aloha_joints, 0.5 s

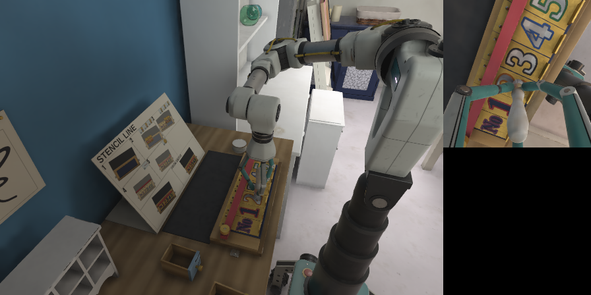R joints 75 26 -94 117 -109 86 92, 324 10 68, 0 1 -100, -100 0 0, 16, tips 0 -12 198, 12 8 199, -13 9 199. Torso joints 410. Base. Camera 176 634 716, 32 -73 -60, -92 -39 -2
[1.301, 0.454, -1.649, 2.039, -1.897, 1.505, 1.603, 0.09, 0.000, -0.012, 0.198, 0.012, 0.008, 0.199, -0.013, 0.009, 0.199, 0.410, 0.000, 0.000, 0.000]

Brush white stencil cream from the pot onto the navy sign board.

[1.302, 0.404, -1.635, 1.942, -1.883, 1.503, 1.555, 0.01, 0.000, -0.004, 0.196, -0.011, 0.000, 0.191, 0.009, 0.000, 0.190, 0.410, 0.000, 0.000, 0.000]
